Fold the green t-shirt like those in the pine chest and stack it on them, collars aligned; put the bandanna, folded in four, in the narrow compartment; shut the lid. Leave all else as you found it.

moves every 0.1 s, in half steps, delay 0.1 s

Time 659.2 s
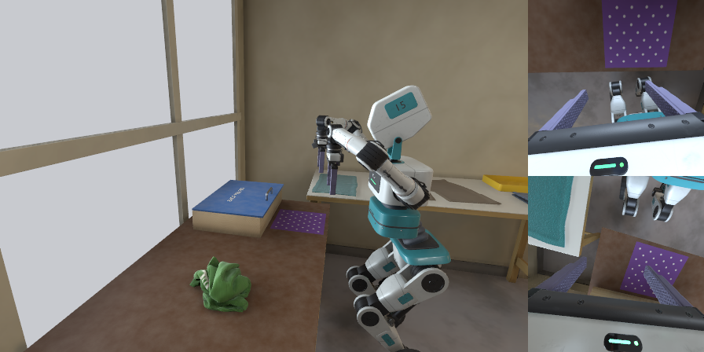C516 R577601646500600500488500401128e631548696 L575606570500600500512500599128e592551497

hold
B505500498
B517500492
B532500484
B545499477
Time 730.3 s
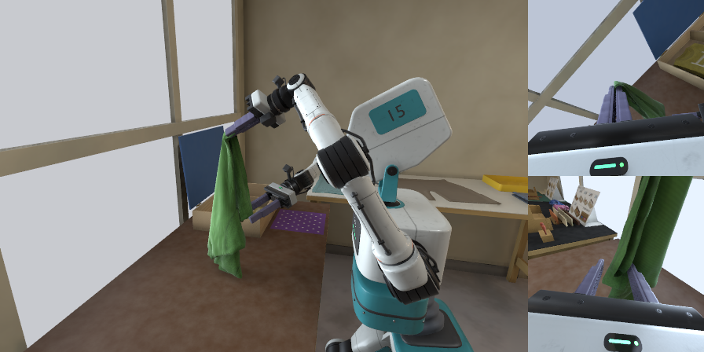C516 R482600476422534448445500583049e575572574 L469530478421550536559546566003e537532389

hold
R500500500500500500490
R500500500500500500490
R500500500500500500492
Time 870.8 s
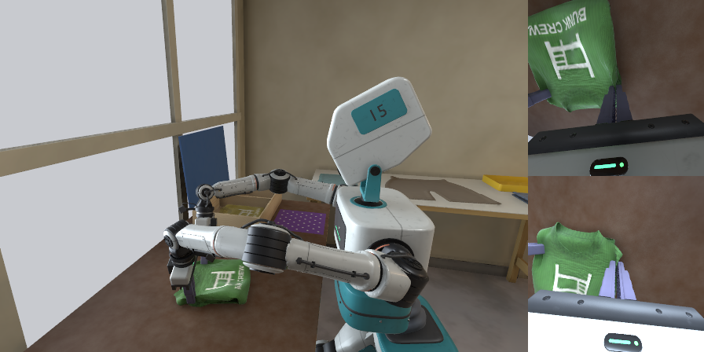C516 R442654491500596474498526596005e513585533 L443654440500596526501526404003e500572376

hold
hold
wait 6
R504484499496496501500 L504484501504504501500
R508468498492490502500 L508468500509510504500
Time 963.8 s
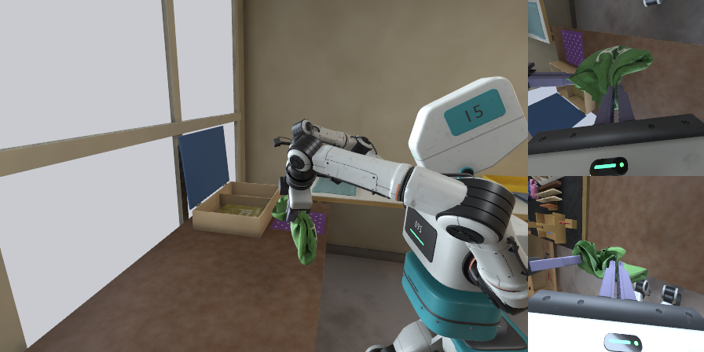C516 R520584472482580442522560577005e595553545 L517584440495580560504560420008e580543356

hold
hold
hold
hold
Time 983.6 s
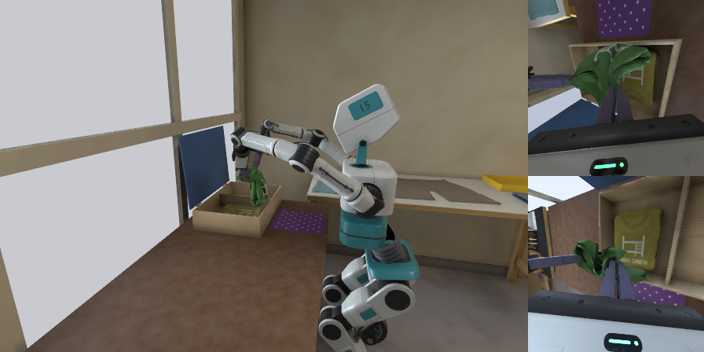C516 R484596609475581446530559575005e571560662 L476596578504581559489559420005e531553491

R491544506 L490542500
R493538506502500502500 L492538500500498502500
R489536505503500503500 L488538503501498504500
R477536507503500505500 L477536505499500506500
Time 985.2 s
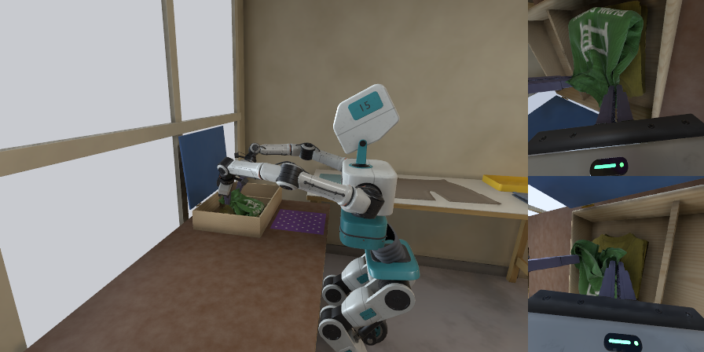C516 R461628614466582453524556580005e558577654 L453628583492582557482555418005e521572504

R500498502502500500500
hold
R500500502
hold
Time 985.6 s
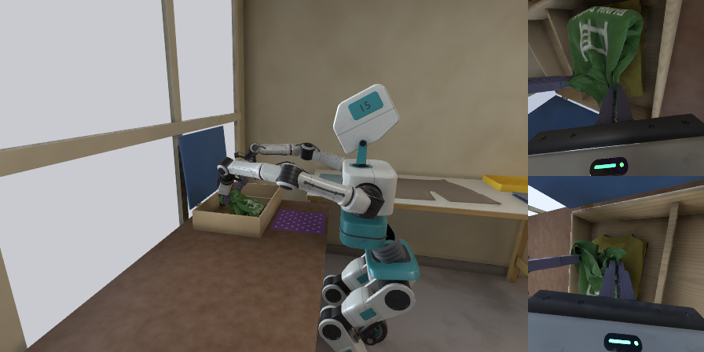C516 R461628614466582454524555580005e558577654 L453628583492582557482555418005e521572504

hold
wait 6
R491516504502500502500 L488516501498500502500
R481534506507500505500 L478532503497500505500
R477540507507500505500 L479540505495500507500
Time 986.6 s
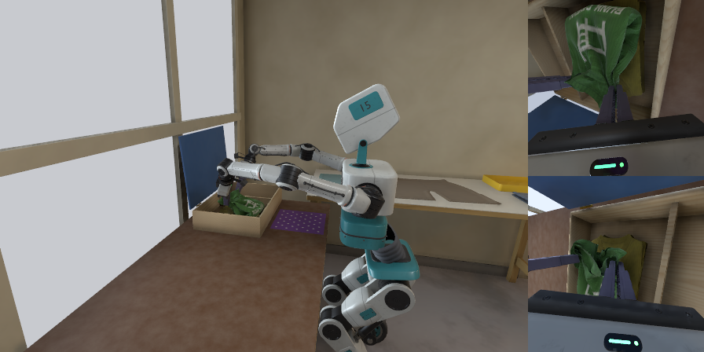C516 R459630615465582454523555580005e558578654 L451630584491582557481554418005e521573505

R481534506507500505500 L482534504496498509500
R485532505507500505500 L484532502495500507500
R487532505 L486532501497500505500
R491528504505498503500 L490528502497500505500
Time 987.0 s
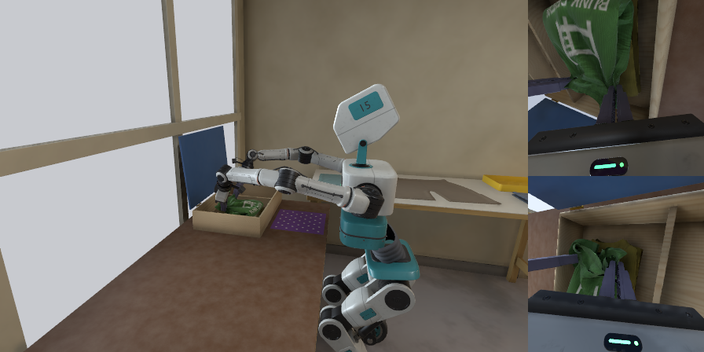C516 R455638616463583458522552583005e556582651 L447638585488583555478551417005e519577508

R495520503505498503500 L494520499
L498510498498500502500
R498506502502500500510 L498506498498500500510
R498504502502500500503 L497504497498500500503
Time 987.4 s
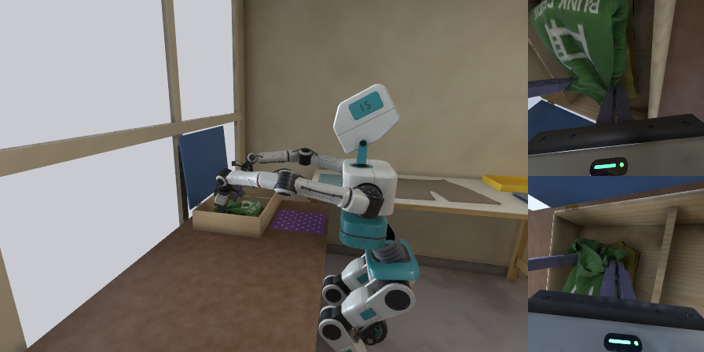C516 R454641616462583459520551584005e555584651 L446641585486583554477551417005e519579508

R501504504502498500509 L497504497498500500509
R501500504 L497502497
R500496502500500500506 L499500496500498500514
R501494504 L501496496
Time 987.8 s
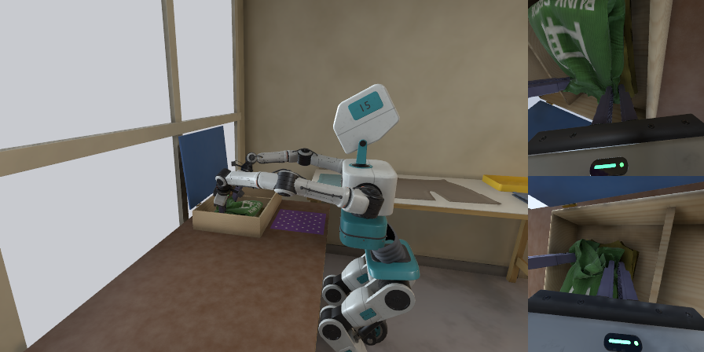C516 R454642617462583459520550584012e555584651 L446642584486583554477550417021e519580508

R502494508500500500507 L498494492500500500507
R502496508 L498494492
R502496508 L498494492
R503496503
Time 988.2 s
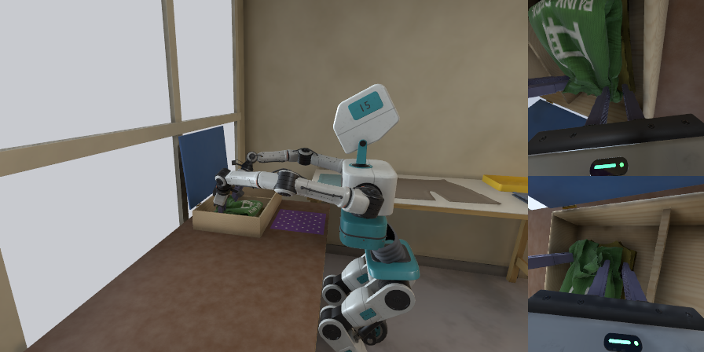C516 R455640619462583459520550584028e555584651 L446640582486583554477550417028e519579507

hold
R500500500
hold
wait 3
R502500500e502490500 L502498502
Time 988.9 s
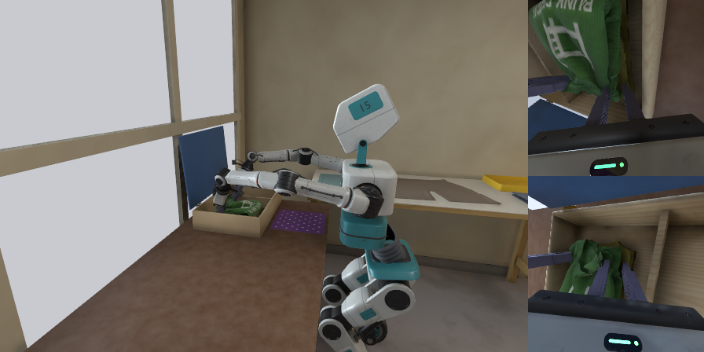C516 R455640619462583459520550584028e555583652 L446640582486583554477550417028e519579507

Re504492501
hold
hold
hold
hold
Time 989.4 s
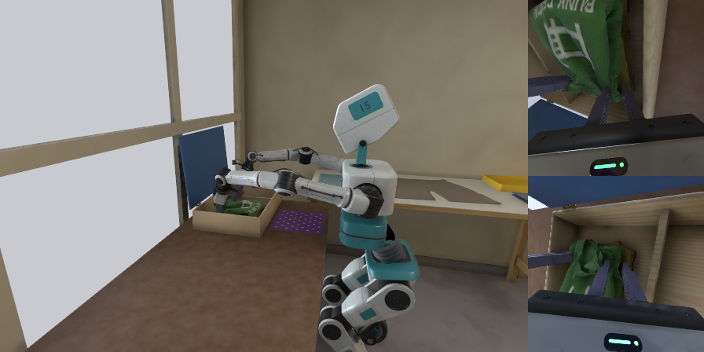C516 R455640619462583459520550584028e556582652 L446640582486583554477550417028e519579507

R503488505 L500488492
R509476512 L500476484e504478491
R514470515 L503470479
R514470515 L506470480
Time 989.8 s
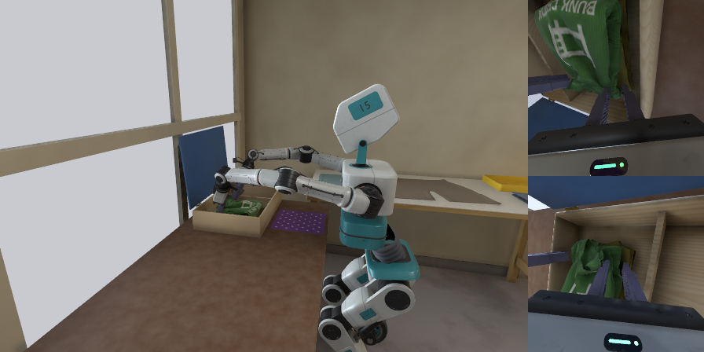C516 R457636621462583459520550584028e557580654 L446635579486583554477550417028e520575504

R515470513 L506472480
R518468514500500500496 L508468480500500500496
R520468514502498502500 L512468481498502502500
R522468514504496501492 L512468479497504503492
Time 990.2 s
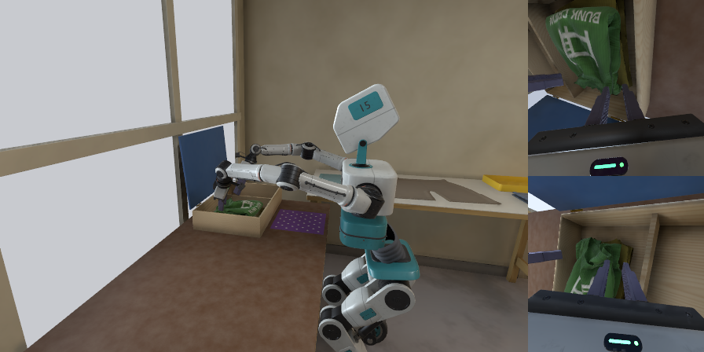C516 R460630624462583460520550584028e560577657 L448629576486583554477550417028e521572501

R523466511504494501500 L514468478497506503500
R523468511504496501500 L516468478497506503500
R515480505502498502500 L511480487
hold
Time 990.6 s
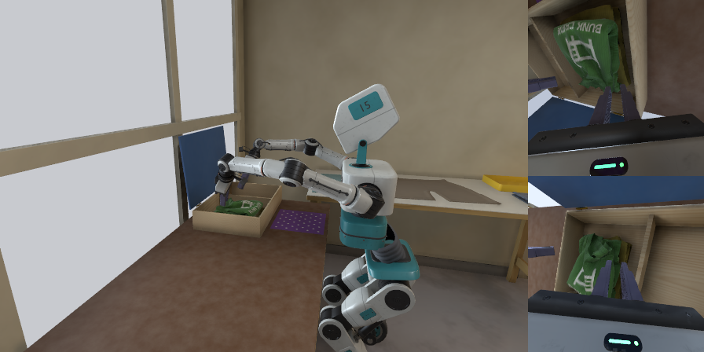C516 R465622626462584461516547587020e565571662 L451622571485584552472547416020e524565495

R500502500 L500502500500500500500
hold
hold
hold
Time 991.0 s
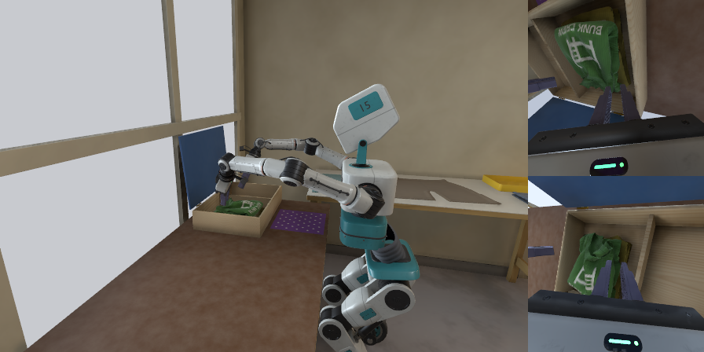C516 R465623626462584461516547587020e565571662 L451622571485584552472547416020e524565494

hold
L501500520494498510503
L503500538488498519506e508482517
L502498547486498522500
L500500543486496522510
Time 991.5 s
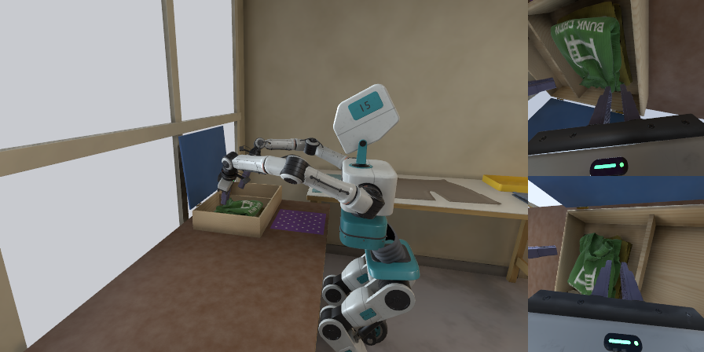C516 R465623626462584461516547587020e565571662 L451622577477585547469540414024e525562498

L496500538486496522500e507484531
L496500536488496521500e505490530
L491508533490496519500e504494534
L489514531489496517500e503500540
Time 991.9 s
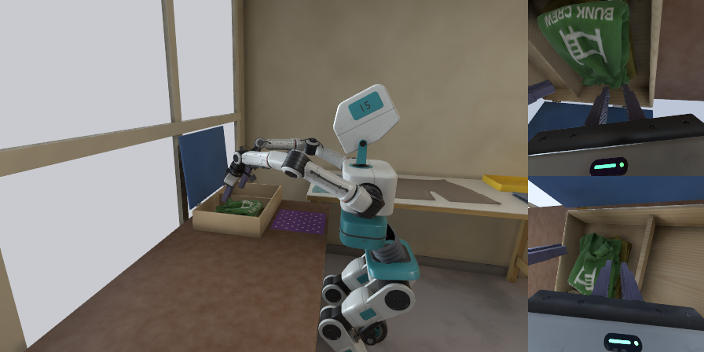C516 R465623626462584461516547587020e565571662 L450623584464585539467527410030e526560504

L486528530489494515500e497514542
L482540529489494517504e495520540
L478548528489494517500e491530543
L477548524491494514500e490536539
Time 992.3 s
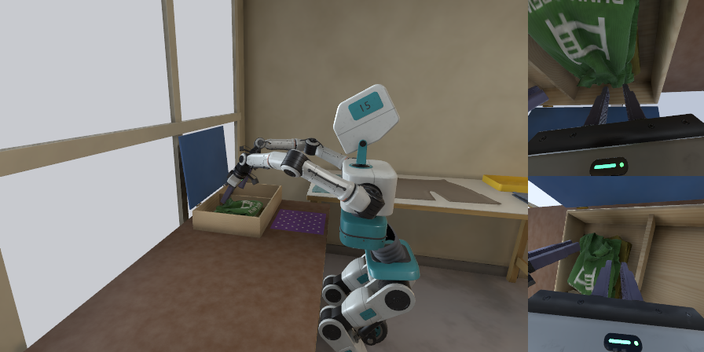C516 R465623626462584461516547587020e565571662 L447628591452583530468515407030e526562513

L485530516494496510500e494526526
L495510505
hold
hold
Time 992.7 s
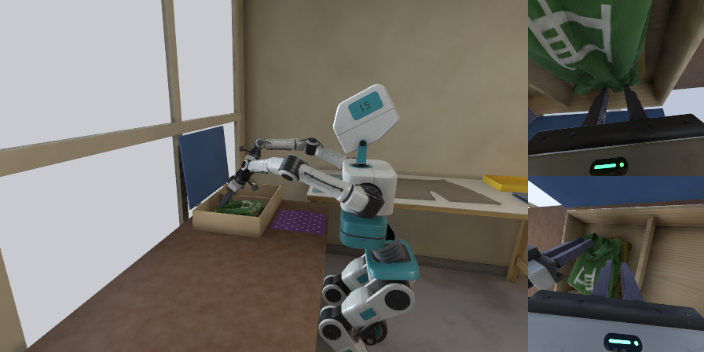C516 R465623626462584461516547587020e565571662 L444635594446580524470508405034e525567518

hold
hold
L491512504
L481524508
L482526510
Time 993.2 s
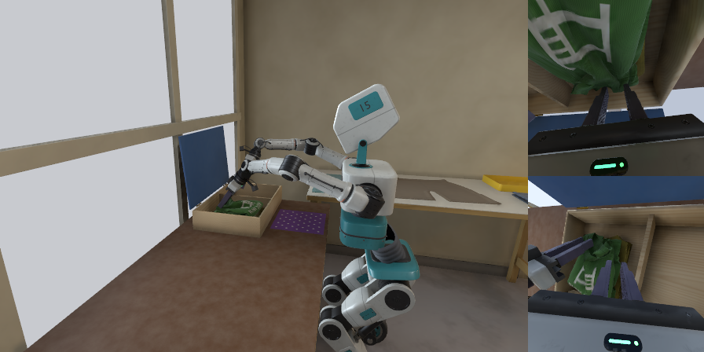C516 R465623626462584461516547587020e565571662 L443636594446580524470508405034e524568519

L485516505
L495508503500500500497
L498504502
hold
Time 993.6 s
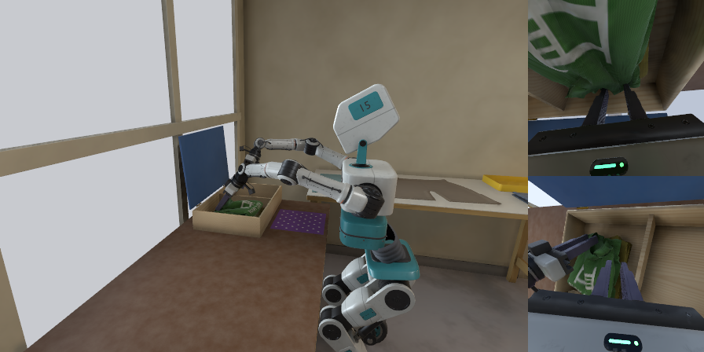C516 R465623626462584461516547587020e565571662 L440640596446581524470508405034e523573522

L500500500500500500490
hold
hold
hold
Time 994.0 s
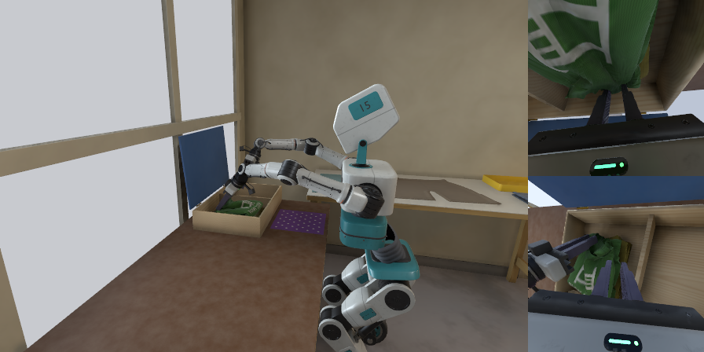C516 R465623626462584461516547587020e565571662 L440640596446581524470508405024e523573522

L500500498500500500494
hold
hold
hold
L500502500500500500493
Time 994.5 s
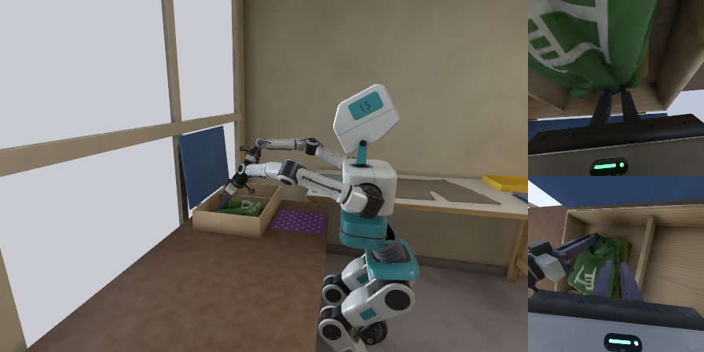C516 R465623626462584461516547587020e565571662 L440640596446581524470508405018e523573522

hold
hold
L500500502500500500496
hold
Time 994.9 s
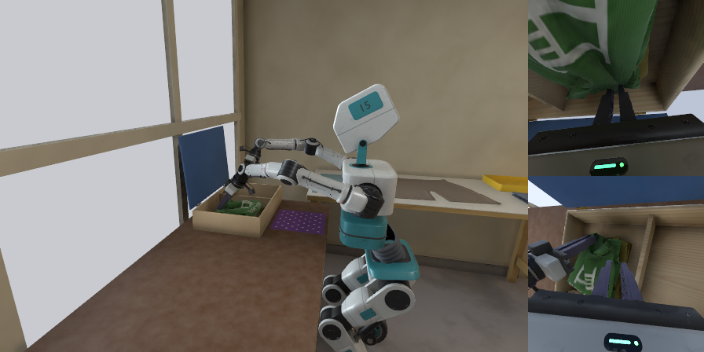C516 R465623626462584461516547587020e565571662 L440640596446581524470508405011e523573522

hold
L500500500502500500495
hold
hold
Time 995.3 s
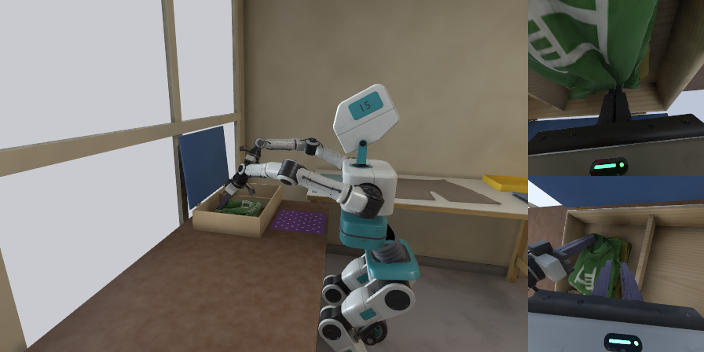C516 R465623626462584461516547587020e565571662 L440640596446581525470509405002e523573522

L500500500
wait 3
L498492498
L497482497
L496482493
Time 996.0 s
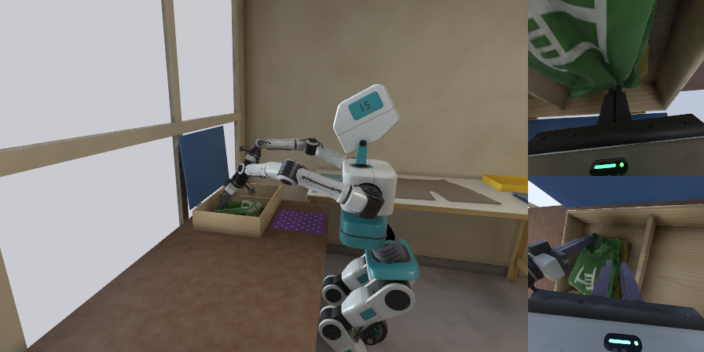C516 R465623626462584461516547587020e565571662 L440639596446580525470509405002e523573521

L494488491
L493494489500502500500
L493498487502504500500
L491500486506504499500
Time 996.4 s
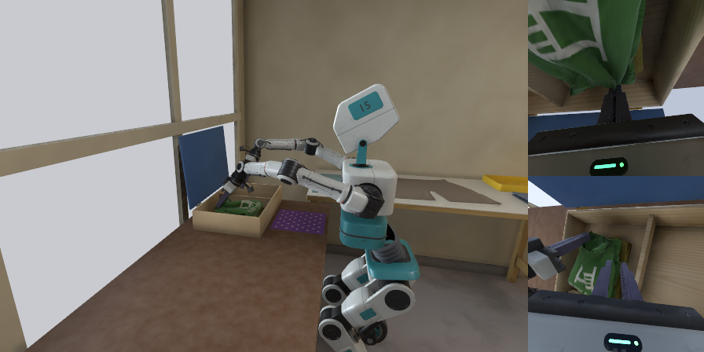C516 R465623626462584461516547587020e565571662 L439637594446580526469509405002e523572520

L490502484506504499500
L489502480504504499500
L489504480504504499500
L491502488
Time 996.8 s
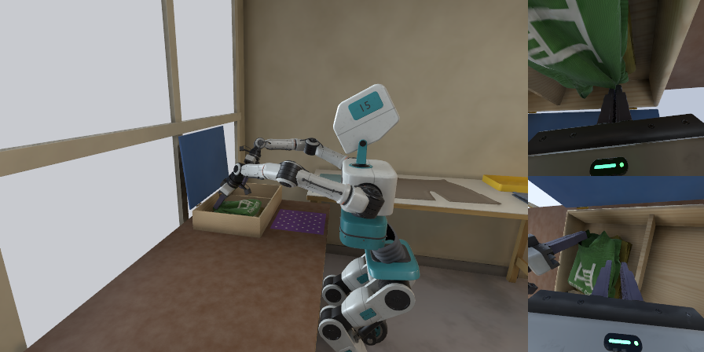C516 R465623626462584461516547587020e565571662 L437637589448580530466513407002e522573514

hold
L500500500
hold
hold
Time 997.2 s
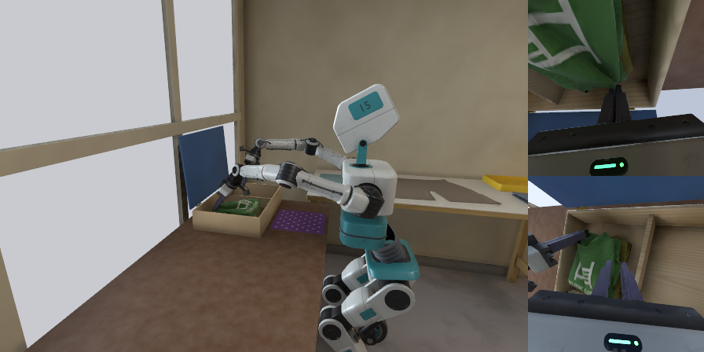C516 R465623626462584461516547587020e565571662 L436637589448580531466514407002e521573513

hold
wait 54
R488508484506500507504 L500502498502502500500
R474516469513500513508 L500504498506504499500
R471518463516500517500 L500504498508504498500
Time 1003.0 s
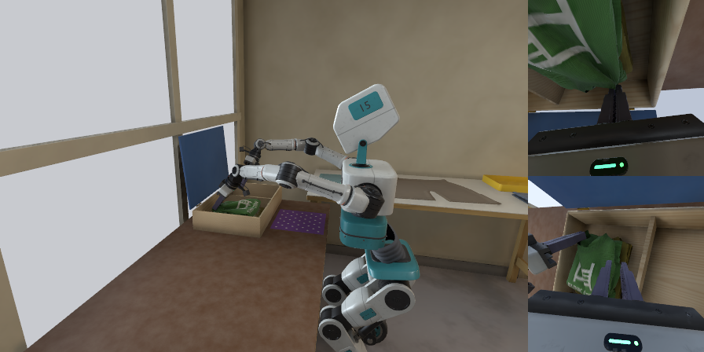C516 R463624624459584464514545588020e565571662 L436637588449579532465515408002e521573512

R474518469516500517504 L500504500506506499500
R476522477514500517500 L502502502506506499500
R475524481514500517503 L500502502506504499500
R478526486512498516500 L500500500
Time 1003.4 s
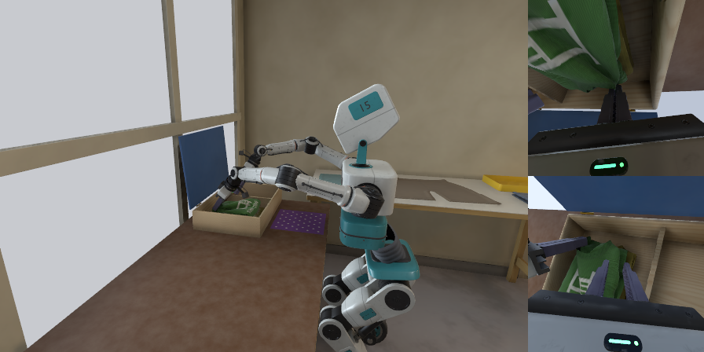C516 R458629618448581473509536593035e564569659 L436638588451578538462520410002e520575508

R479528490509498514503 L500500500
R480532494509500514500
R482530494509500512500e493496485
R483526496506500507500e490502484
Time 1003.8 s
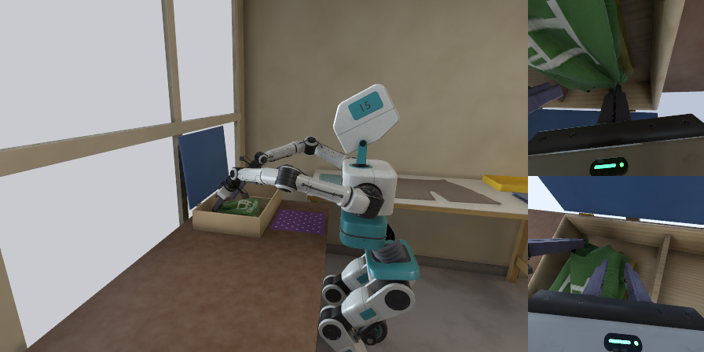C516 R453635615440577479505529596038e563569657 L436638588451578539462521410002e520575508

R483522498
R485518497
R489512496
R493506497
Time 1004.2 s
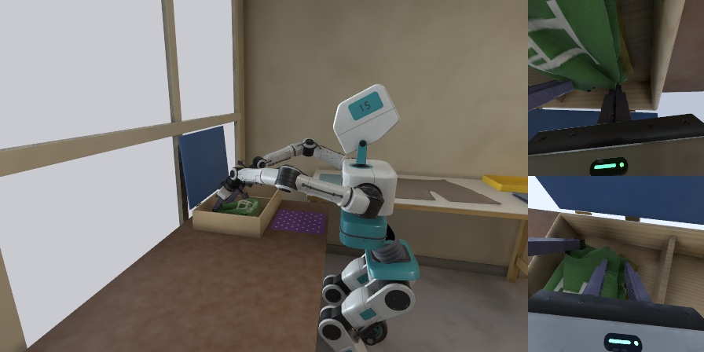C516 R449640615438576481504528596038e560572653 L436638588451578539462521410002e520575508

hold
hold
R502500500500500500490
hold
hold
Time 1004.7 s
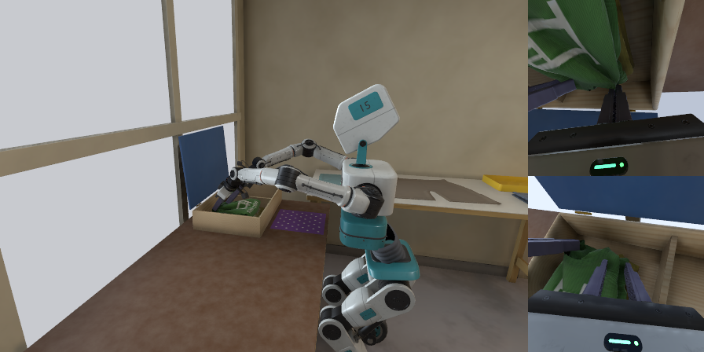C516 R449640614438576480504528596038e560572653 L436638588451578539462521410002e520575508

R498502500
R498502500500500500491
hold
hold
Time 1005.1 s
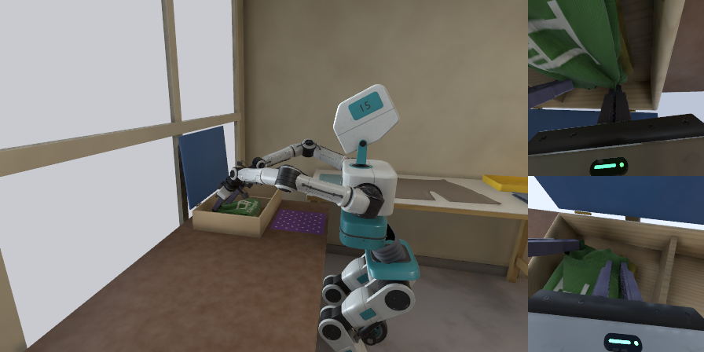C516 R449640614438576480504528596019e559572653 L436638588451578539462521410002e520575508

hold
R500502500500500500492
hold
hold
R500500500500500500497
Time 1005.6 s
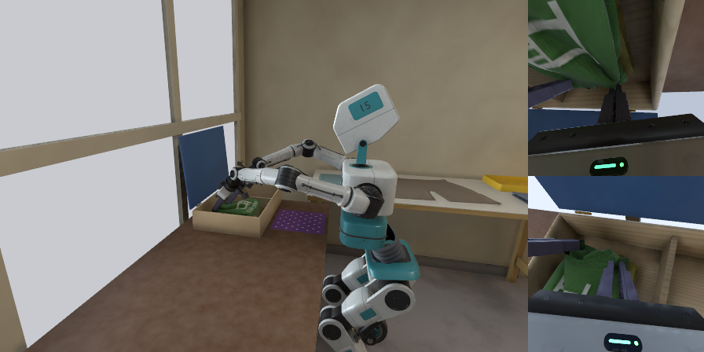C516 R449640614438576480504528596011e559572653 L436638588451578539462521410002e520575508

R500500500500500500497
R500500502500500500497
hold
R500500500
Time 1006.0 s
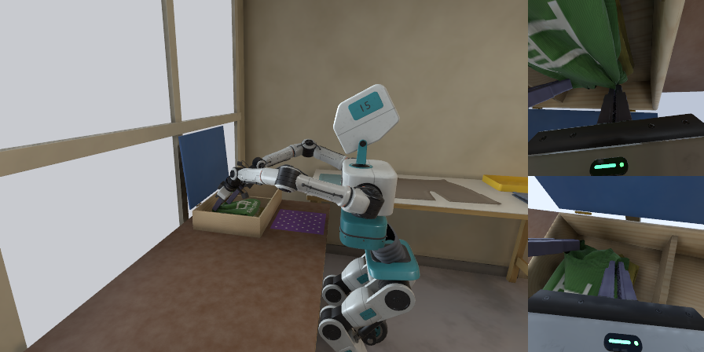C516 R449640614438576480504528596006e560572653 L436638588451578539462521410002e520575508

R500500500500500500509
R500502500500500500495
hold
hold
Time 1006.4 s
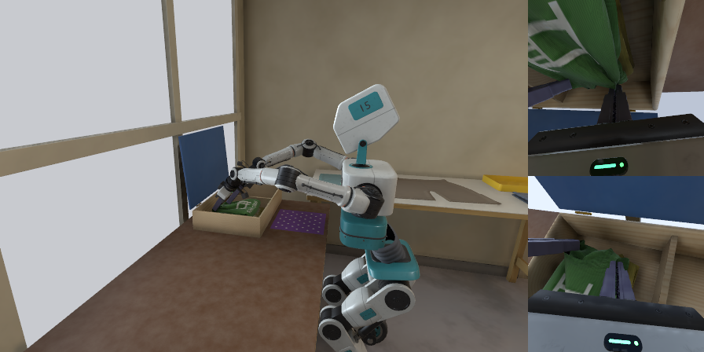C516 R449640614438576480504528596003e560572653 L436638588451578539462521410002e520575508

R500500500
hold
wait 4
R500494502
R501486506
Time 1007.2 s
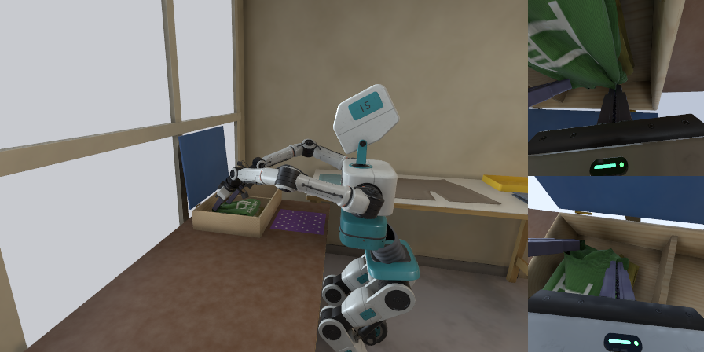C516 R449640614438576480504528596003e560572653 L436638588451578539462521410002e520575508

R502486508
R502490510
R503496514
R504500516
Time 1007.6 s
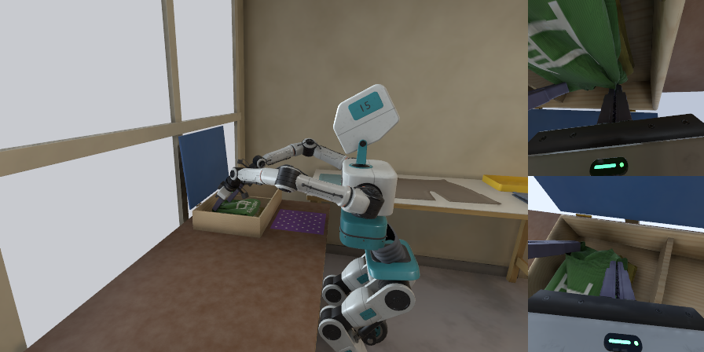C516 R450638616438576480504528596003e560571654 L436638588451578539462521410002e520575508

R504502518
R506504519
hold
R502502508502500500500
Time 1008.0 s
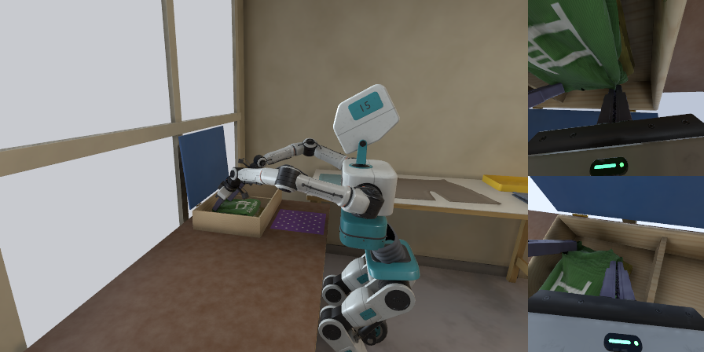C516 R451638619438576480504529596003e562571657 L436638589451578539462521410002e520575508

hold
hold
R500506502 L499504496498500500500
R500510500 L499510496496498501500
R500512502 L499510496494496501500
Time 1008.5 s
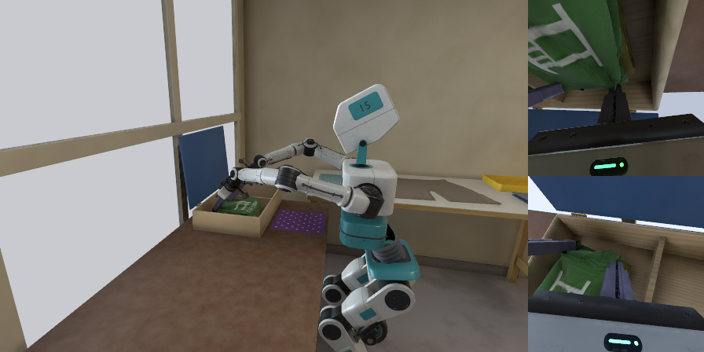C516 R451638619438576480504528596003e562572657 L436639589451578539462520410002e520576509

R500510502502500500510 L499506496494496501510
R502506502500500500505 L499504496496496501506
L499502496498498500500
R501502504
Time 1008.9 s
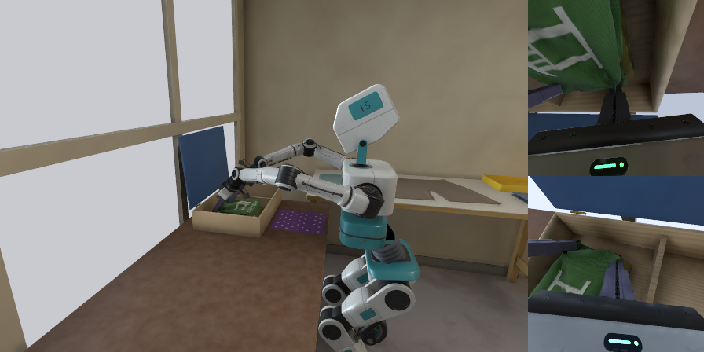C516 R451640619438576480503528596003e562572657 L436640589449579535464518408002e520575510

hold
hold
R500500500502500500507 L500502500500500500508
hold
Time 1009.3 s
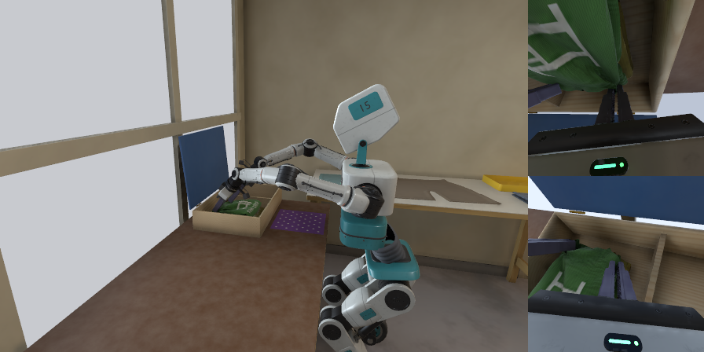C516 R451640620438576480504528596006e562572657 L436640588449579535464517408007e520575510

R500500502500500500513 L500500498500500500515
R501500506 L499500496
R501498506500500500507 L499500496500500500519
R501496506 L499500496
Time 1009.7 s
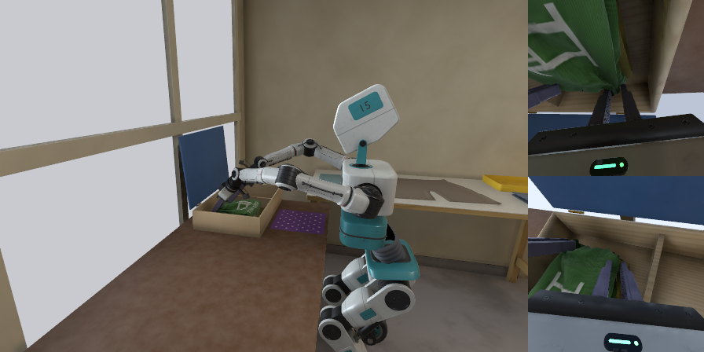C516 R451640621438576480504528596026e562572658 L436640588449579535464517408030e520575510

R502496508
L500500498
hold
hold
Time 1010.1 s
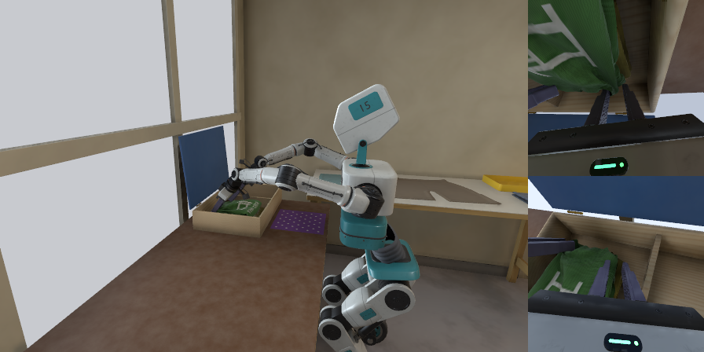C516 R451639622438576480504528596026e563572658 L436640587449579535464517408030e520575509

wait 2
R514484507 L509482494500500500497
R525466513 L519466485500500500505
R531460511 L525458482
R530466504500500498497 L527466482500502498500
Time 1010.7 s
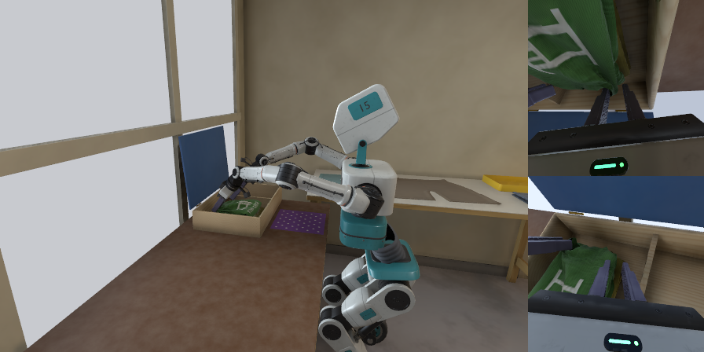C516 R454636623438576481504528596026e565569661 L438636586449579535464517408026e521571506

R528472498499500494497 L531470483501502494500
R531474493498500490500 L535472484504504489500
R532476489497500488500 L539474483505506487500
R534478486495500489500 L541476482505504487497e509482465
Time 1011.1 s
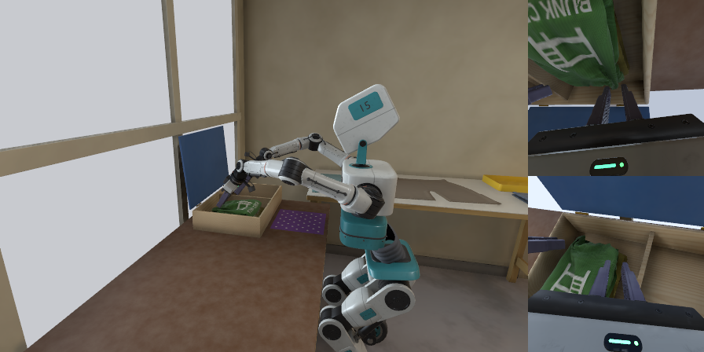C516 R461629623441578480505528596023e570564663 L445629582453580537463520409025e523566499

R534480486495500489500 L547478481503504487500
R536482486497500488497 L551480480503506485495
R534486480497500488500 L553484480505506485500
R534488478498500490500 L551488480503504487500
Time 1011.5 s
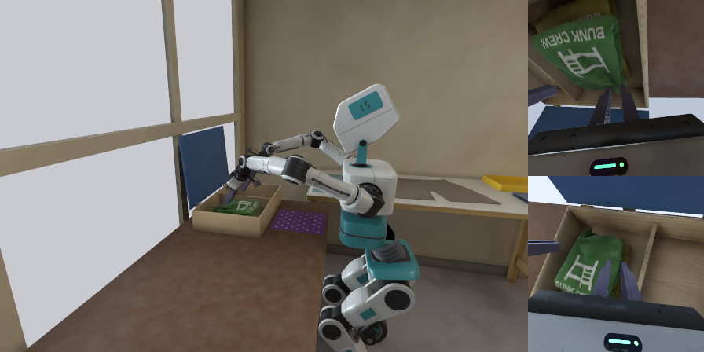C516 R468624620448582478507530595020e573561664 L455624578462583541462527411020e526563490

R522492487499500494500 L532492489503502493500
hold
hold
hold
